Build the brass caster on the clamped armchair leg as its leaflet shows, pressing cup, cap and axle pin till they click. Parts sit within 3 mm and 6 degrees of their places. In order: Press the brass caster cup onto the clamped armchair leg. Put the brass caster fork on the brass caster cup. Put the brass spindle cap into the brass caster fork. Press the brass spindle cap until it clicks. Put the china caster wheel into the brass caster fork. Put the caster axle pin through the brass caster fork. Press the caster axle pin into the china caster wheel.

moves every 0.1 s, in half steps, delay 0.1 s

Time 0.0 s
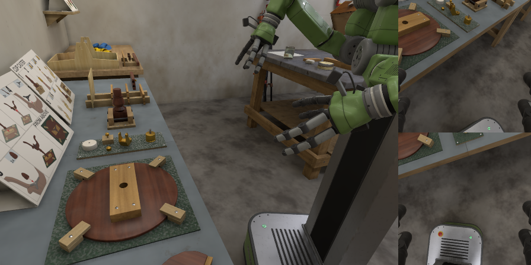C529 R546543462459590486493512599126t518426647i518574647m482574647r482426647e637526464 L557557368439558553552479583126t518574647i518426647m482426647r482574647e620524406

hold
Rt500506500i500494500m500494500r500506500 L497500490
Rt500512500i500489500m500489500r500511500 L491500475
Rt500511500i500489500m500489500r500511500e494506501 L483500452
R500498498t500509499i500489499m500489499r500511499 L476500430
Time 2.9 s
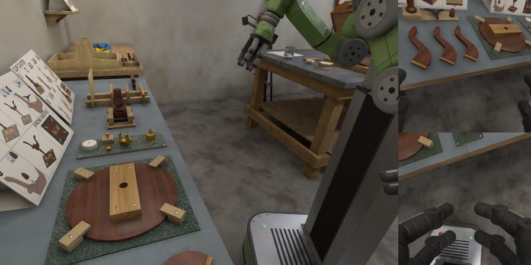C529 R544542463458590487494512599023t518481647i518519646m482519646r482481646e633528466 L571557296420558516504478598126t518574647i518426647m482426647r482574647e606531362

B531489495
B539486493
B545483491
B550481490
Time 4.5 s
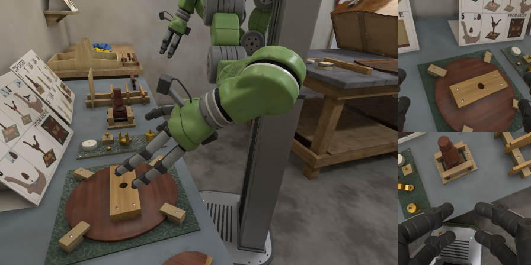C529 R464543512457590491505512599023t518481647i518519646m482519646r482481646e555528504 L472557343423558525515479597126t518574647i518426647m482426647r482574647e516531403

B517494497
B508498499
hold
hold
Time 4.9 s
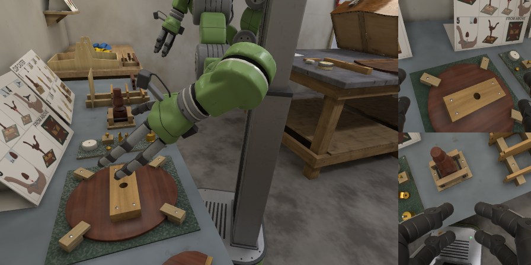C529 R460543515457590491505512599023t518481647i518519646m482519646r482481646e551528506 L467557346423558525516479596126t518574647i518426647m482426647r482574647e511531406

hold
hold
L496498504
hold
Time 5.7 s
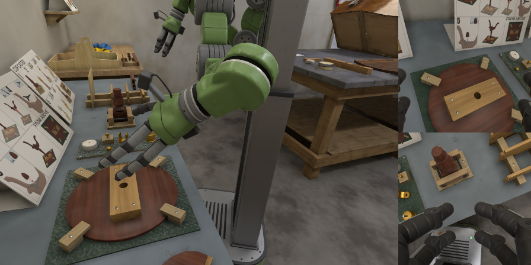C529 R461542514457590491505512599023t518481647i518519646m482519646r482481646e551528506 L468557346423558525516479596126t518574647i518426647m482426647r482574647e512531406

R493534477515498506500
R485548455522494520500
R477556438526490535500
R473554435519488548500
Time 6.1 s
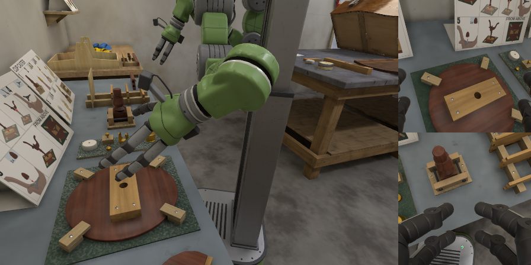C529 R457552505445583504501496600023t518481647i518519646m482519646r482481646e560531519 L468557346423558526516478596126t518574647i518426647m482426647r482574647e512531406

R473546440508484557500
R476546444501482562500
R482552446496474559500
R490558449494466553500
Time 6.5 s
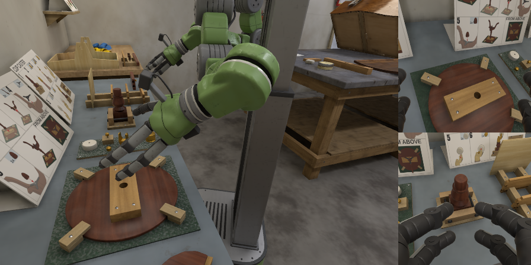C529 R451561494418557499492490599023t518481647i518519646m482519646r482481646e565528537 L468557346423558526516479596126t518574647i518426647m482426647r482574647e512531406

R499564450493464547500
R511570430493454531500
R519574417493448513500
R519556436496462502500
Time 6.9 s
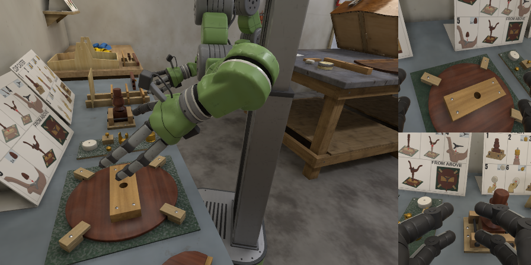C529 R452576477411531465461490591023t518480647i518519646m482519646r482481646e566529539 L468557346423558525516479596126t518574647i518426647m482426647r482574647e512531406

R514532460500476496500
R509520473499482494500
R507516475499484494500
R507516473499484494500
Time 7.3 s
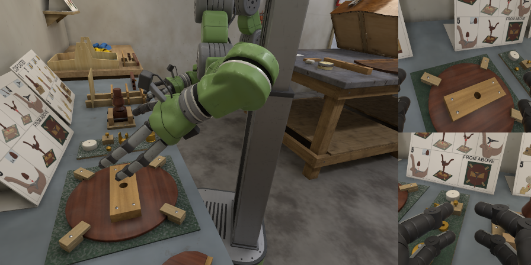C529 R454580470417532454449491586023t518481647i518519646m482519646r482481646e565529536 L468557346423558526516479596126t518574647i518426647m482426647r482574647e512530406

R509516473499484494500
R507514473499484494500
R509518471501484492500 Le500528498
R509514467505482487500
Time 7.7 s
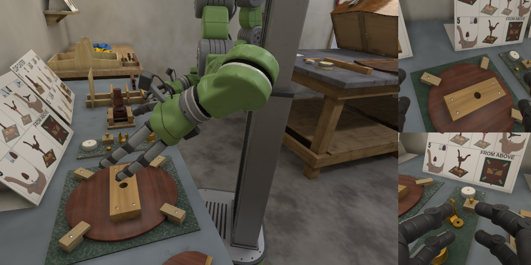C529 R455584463424535445439494579023t518481647i518519646m482519646r482481646e562525532 L468557346423558526516478596126t518574647i518426647m482426647r482574647e512528406

R508514465506480485500
R506514465506480483500
R506516465508480483500e472492483
R505516471512484483500
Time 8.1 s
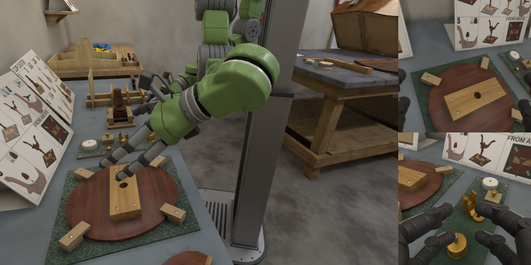C529 R458588455438546437428498569023t518480647i518519646m482519646r482481646e554518527 L468557346423558525516479596126t518574647i518426647m482426647r482574647e512531406

R500514482516488480500e476496486
R497508492512494485500
R496504500
hold
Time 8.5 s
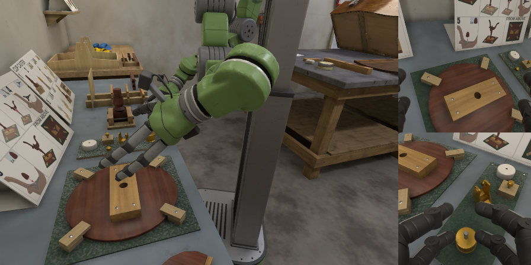C529 R458592452448559438423500564023t518480647i518519646m482519646r482481646e549517525 L468557346423558525516479596126t518574647i518426647m482426647r482574647e512532406

hold
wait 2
R498512498e502520500 Le500510498
R496526496500498500500e494530499
R491536493e487532493 Le500504498
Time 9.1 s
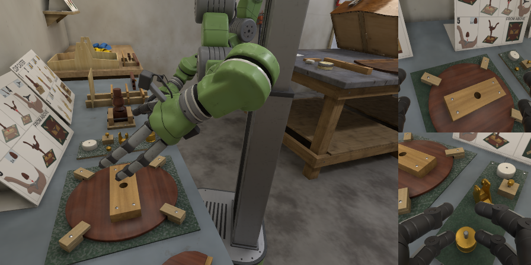C529 R458593451448559438423500564023t518480647i518519646m482519646r482481646e549519525 L468557346423558525516479596126t518574647i518426647m482426647r482574647e512533406

R489540489
R491540491
R491528491
R495514494
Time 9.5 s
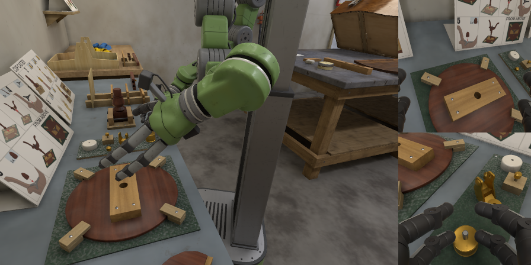C529 R456602449449559437423500563023t518480647i518519646m482519646r482481646e544526522 L468557346423558525516479596126t518574647i518426647m482426647r482574647e512533405

hold
hold
hold
R500500502
hold
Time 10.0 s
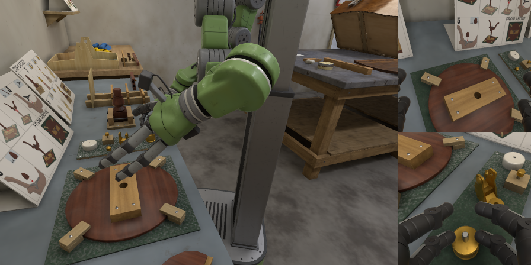C529 R455603448449559437423500563023t518480647i518519646m482519646r482481646e544527522 L468557346423558525516479596126t518574647i518426647m482426647r482574647e512533405

Rt500505500i500495500m500496500r500504500
hold
Rt500505500m500496500r500504500
Rt500505500i500495500m500496500r500504500
Rt500505500i500495500m500496500r500504500
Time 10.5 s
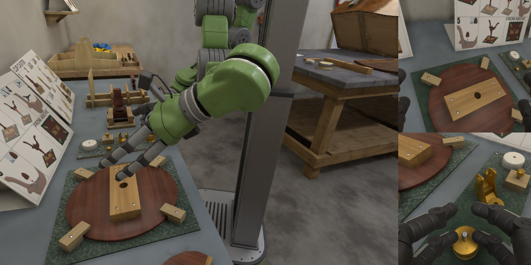C529 R455603448449559437423500563012t518487647i518514646m482515646r482485646e544527522 L468557346423558525516479596126t518574647i518426647m482426647r482574647e512533405

Rt500505500i500495500m500496500r500504500
Rt500505500i500495500m500495500r500505500
Rt500505500i500495500m500495500r500504500
Rt500505500i500495500m500495500r500505500
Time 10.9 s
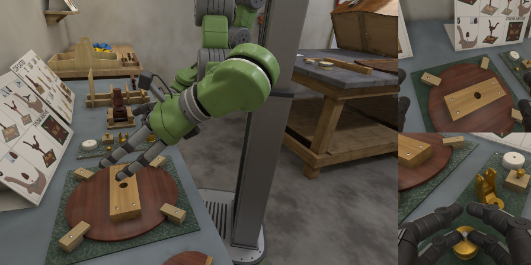C529 R455603448449559437423500563000t518493647i518508647m482511647r482489647e544527522 L468557346423558525516479596126t518574647i518426647m482426647r482574647e512533405

Rt500501499i500498499m500497499r500503499
Rt500505496i500491495m500490495r500510495
Rt500502498i500496497m500495497r500505497
hold
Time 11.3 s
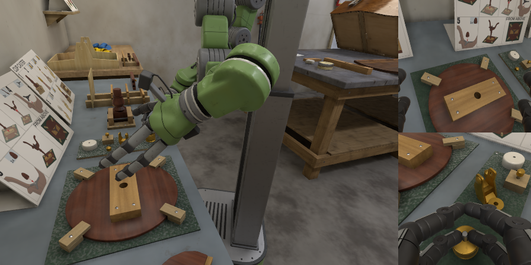C529 R455603449449559437423500563000t518494646i518506646m482510646r482490646e544527522 L468557346423558525516479596126t518574647i518426647m482426647r482574647e512533405

hold
R500480502i500497499
R494458505
R475438515500496500500
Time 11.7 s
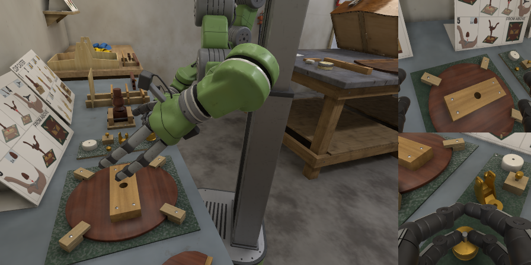C529 R455599449449559437423500563000t518494646i518507646m482510646r482490646e545524522 L468557346423558525516479596126t518574647i518426647m482426647r482574647e512533405

R455426527500494500500
R436424537500490500500
R424428544502484500500
R419434549502480500500
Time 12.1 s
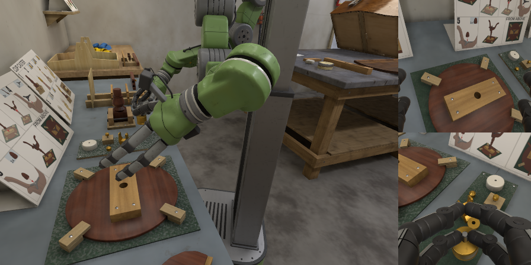C529 R442583456454559434418500557000t518494646i518507646m482510646r482490646e542523515 L468557346423558525516479596126t518574647i518426647m482426647r482574647e512533405

R415438551500478500500
R415440551500478500500
R413440554500476500500
R416442557500478500500
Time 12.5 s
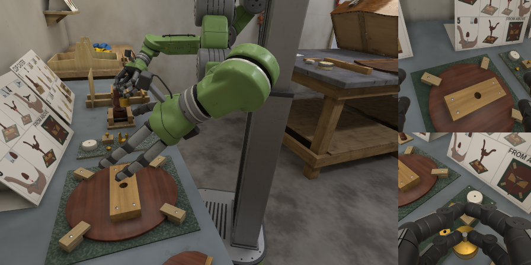C529 R426571466464559427410500544000t518494646i518507646m482510646r482490646e528523511 L468557346423558525516478596126t518574647i518426647m482426647r482574647e512533405

R420444561500480500500
R431454568502484500500
R446468574502488500500
R477492563500492500500
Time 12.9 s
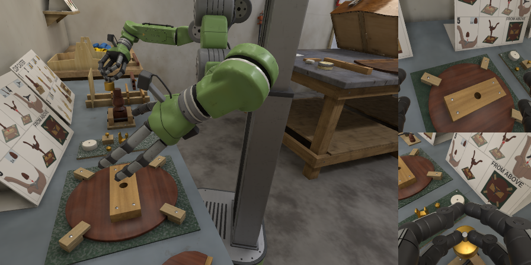C529 R409560482476559423405500530000t518494646i518507646m482510646r482490646e500518516 L468557346423558525516478596126t518574647i518426647m482426647r482574647e512533405

R501508544
R508508521
R505500506
hold
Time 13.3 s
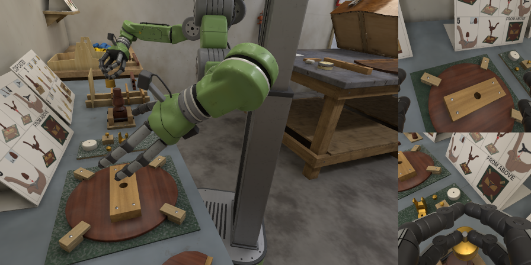C529 R409561488477558422404500529000t518494646i518507646m482510646r482490646e498517518 L468557346423558525516479596126t518574647i518426647m482426647r482574647e512533405

hold
hold
R502498502
hold
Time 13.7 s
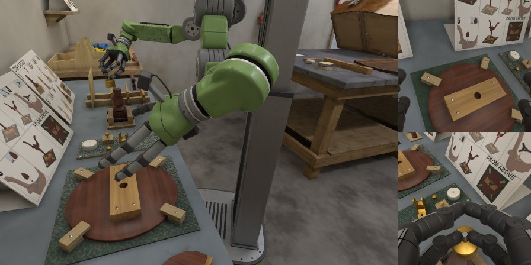C529 R409562488477559422404500529000t518494646i518507646m482510646r482490646e498517518 L468557346423558525516479596126t518574647i518426647m482426647r482574647e512533405

hold
hold
hold
hold
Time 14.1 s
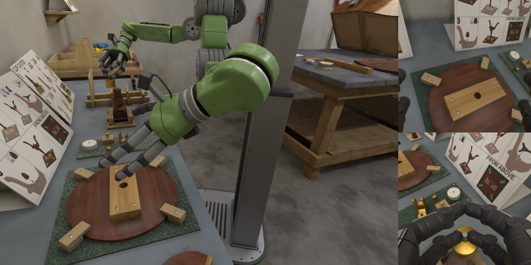C529 R409562488477559422404500529000t518494646i518507646m482510646r482490646e498517518 L468557346423558525516479596126t518574647i518426647m482426647r482574647e512533405

hold
R513500511
R522502522
R524508522
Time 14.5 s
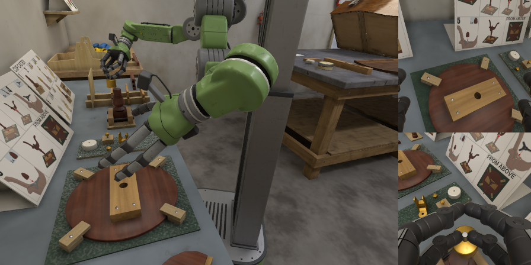C529 R410562489477559422404500529000t518494646i518507646m482510646r482490646e499517518 L468557346423558525516479596126t518574647i518426647m482426647r482574647e512533405

R520514518498500502500
R513518511
R504518504
R500520500
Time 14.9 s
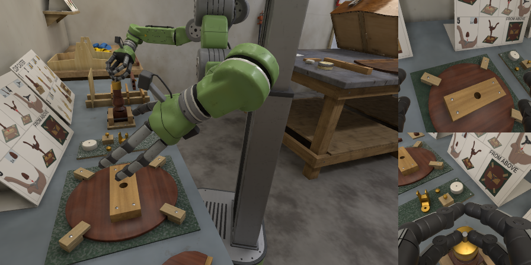C529 R413566492476558422404499529000t518494646i518507646m482510646r482490646e501519519 L468557346423558525516479596126t518574647i518426647m482426647r482574647e512533405

R502526500
R502528502
R502522502
R502512502
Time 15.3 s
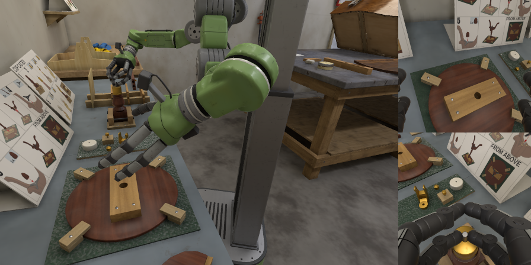C529 R413571492476558422404499529000t518494646i518507646m482510646r482490646e500521519 L468557346423558525516479596126t518574647i518426647m482426647r482574647e512533405

hold
hold
R502506500
R502514502
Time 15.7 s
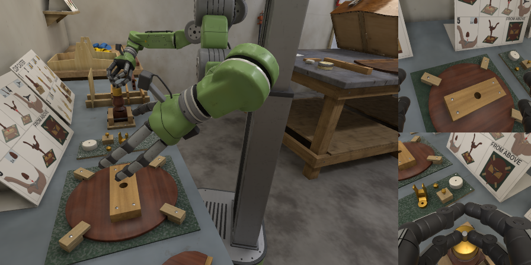C529 R413572492476558422404499529000t518494646i518507646m482510646r482490646e500521519 L468557346423558525516479596126t518574647i518426647m482426647r482574647e512533405

R502518502
R504526502
R504532502
R504538502
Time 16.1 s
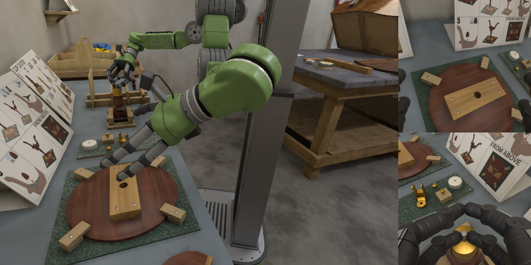C529 R413573492475557422404498529000t518494646i518507646m482509646r482489645e500521519 L469557345423558526516478596126t518574647i518426647m482426647r482574647e512533405

hold
R504538502502498496500
hold
hold
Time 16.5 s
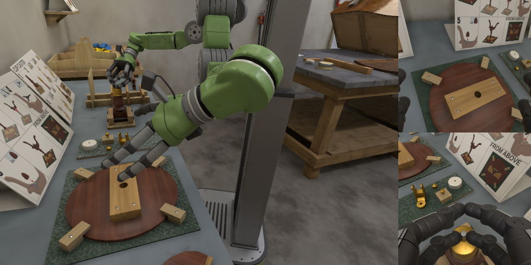C529 R413573492476557421404499529000t518494646i518507646m482509645r482488645e499521520 L469557345422558526516478596126t518574647i518426647m482426647r482574647e512533405

R504528502
R504520502
R504510502
R504500502
R504490502
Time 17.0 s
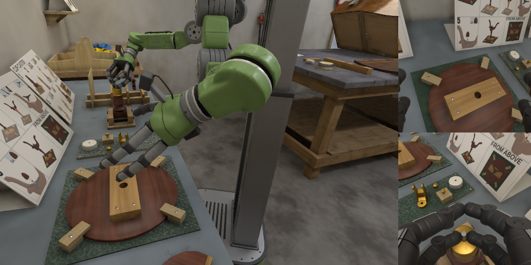C529 R413573492476558422404500529000t518494646i518507646m482509646r482489646e500521519 L468557346423558526516478596126t518574647i518426647m482426647r482574647e512534405

R502484502
R502486502
hold
hold
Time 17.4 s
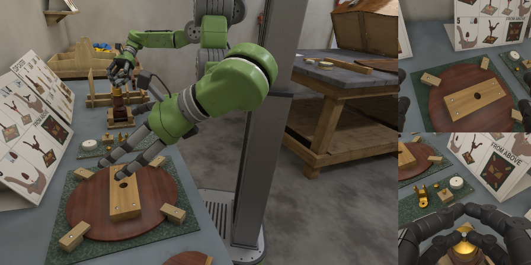C529 R413571492477558422404500528000t518494646i518507646m482510646r482489646e500520519 L468557346423558525516479596126t518574647i518426647m482426647r482574647e512533405

hold
hold
Rt500497500i500502499m500500499r500500499
Rt500489500i500510500m500508500r500493500
Rt500483501i500516501m500513501r500487501
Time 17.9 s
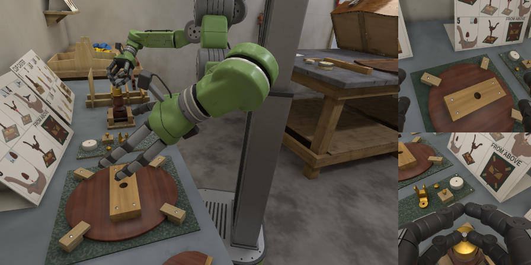C529 R413571492477558422404500528003t518490646i518509645m482511646r482488646e500520519 L468557346423558525516479596126t518574647i518426647m482426647r482574647e512533405

Ri500515502m500513501r500488501
Ri500509501
Ri500504500
hold
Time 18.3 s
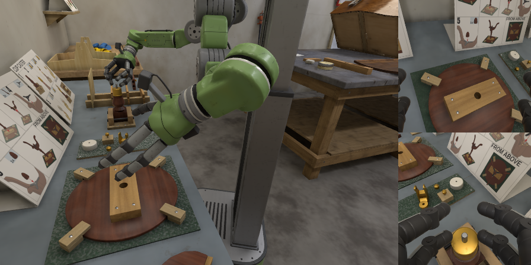C529 R413571492477558422404500528031t518476647i518524647m482524647r482476647e500520519 L468557346423558525516479596126t518574647i518426647m482426647r482574647e512533405

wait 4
R504498502
hold
hold
hold
R502480502t500495500i500505500m500505500r500495500
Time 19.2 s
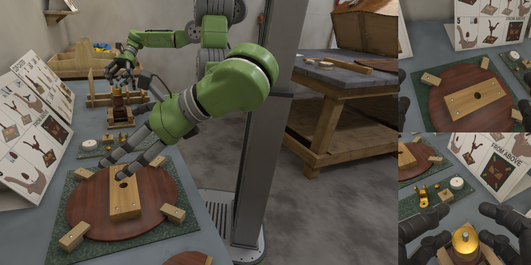C529 R414571492477558422404500528032t518476647i518524647m482524647r482476647e501520519 L468557346423558525516479596126t518574647i518426647m482426647r482574647e512533405

R506464499502498504500t500492500i500508500m500508500r500492500
R517472474514484519500m500507500
R528490447526468533500
R529504437535454547500
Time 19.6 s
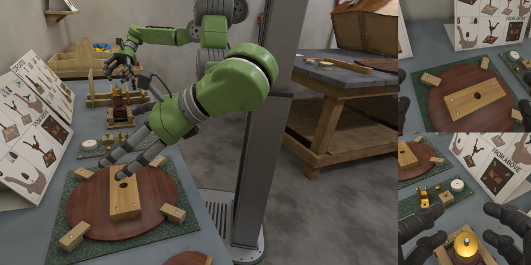C529 R416566488477562425403489520046t518469647i518531647m482531647r482469647e506520516 L468557346423558525516479596126t518574647i518426647m482426647r482574647e512533405

R528518441540444554500
R523524447540438552500
R517522454540434550500
R516522458539430548500
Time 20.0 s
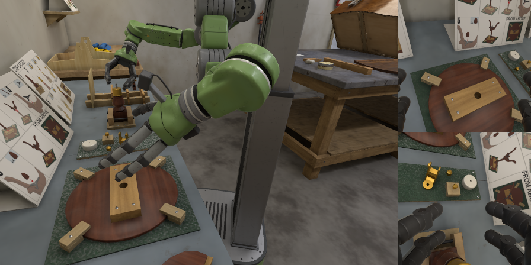C529 R421570476481575436417453470047t518468647i518532647m482532647r482468647e510523512 L468557346423558525516479596126t518574647i518426647m482426647r482574647e512533405

R518522460539428544500
R516522460539426540500
R516522460538424538500
R516520460536422534500
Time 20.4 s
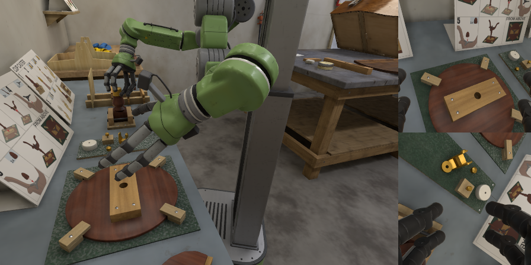C529 R424576467486587452467450420047t518468647i518532647m482532647r482468647e509526508 L468557346423558525516479596126t518574647i518426647m482426647r482574647e512533405

R518522462535420530500
R516522462533418527500
R514522460532416521500
R516524460532416517500
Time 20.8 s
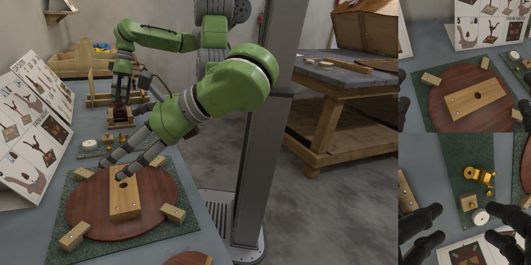C529 R427580460490594467524470408047t518468647i518532647m482532647r482468647e507526505 L468557346423558525516479596126t518574647i518426647m482426647r482574647e512533405

R518528458530414515500
R519530456527412509500
R519534454527412505500
R519540454525420503500
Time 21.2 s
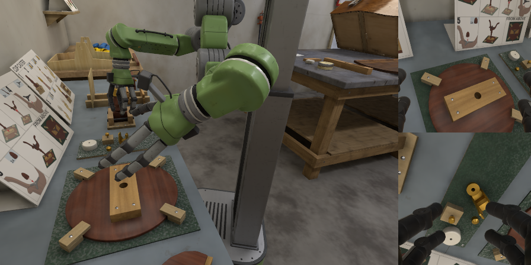C529 R431587451496599485579494439047t518468647i518532647m482532647r482468647e501526497 L468557346423558525516479596126t518574647i518426647m482426647r482574647e512533405

R517544456520432500500
R513542470512456499500
R509536487504480500500
R506520497500494500500
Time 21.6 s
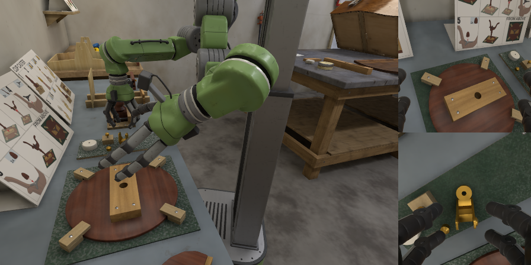C529 R434596442500600500599500485047t518468647i518532647m482532647r482468647e495525488 L468557346423558525516478596126t518574647i518426647m482426647r482574647e512533406

R502506502
hold
hold
R502508500
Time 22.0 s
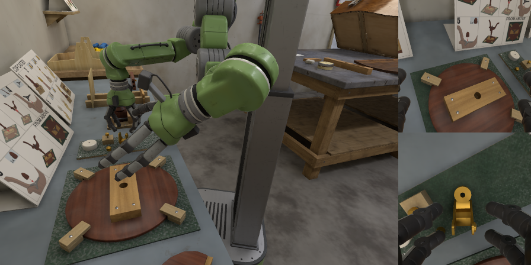C529 R434599441500600501599500488047t518468647i518532647m482532647r482468647e495526488 L468557346423558525516479596126t518574647i518426647m482426647r482574647e512533406

R502520500498500502500
R502532502
R502540502
R502542502
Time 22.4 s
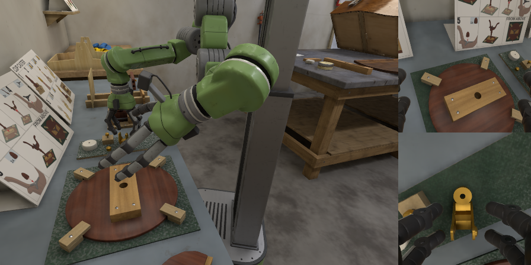C529 R434605441500600500599500488047t518468647i518532647m482532647r482468647e494527487 L468557346423558525516478596126t518574647i518426647m482426647r482574647e512533406

R502540502
R502534502
R502526502
hold
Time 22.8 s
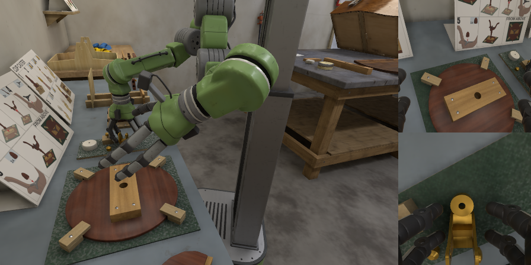C529 R435613441500600500599500488047t518468647i518532647m482532647r482468647e493527486 L468557346423558525516479596126t518574647i518426647m482426647r482574647e512533406

R502502502
hold
hold
R498500502t500506500i500495500m500495500r500506500
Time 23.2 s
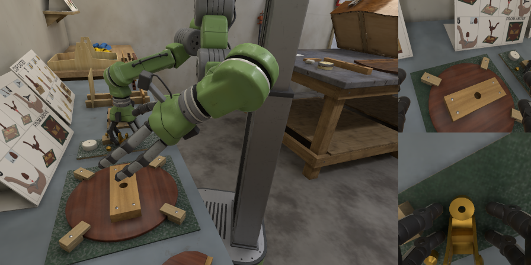C529 R435614441500600500599500488047t518468647i518532646m482532647r482468647e493528486 L468557346423558525516479596126t518574647i518426647m482426647r482574647e512533406

R496500502
Rt500506500m500495500
Rt500506500i500495500m500495500r500506500
R502500500500500500500t500506500i500495500m500495500r500506500
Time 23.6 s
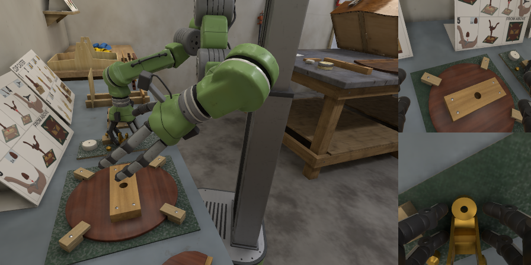C529 R434614441500600500599500488036t518476647i518527646m482527647r482474647e492527486 L468557346423558525516478596126t518574647i518426647m482426647r482574647e512533406

Rt500506500i500495500m500495500r500506500
R502500502t500506500i500495500m500495500r500506500
Rt500501500i500495500m500495500r500506500
Ri500495500m500499499r500501499
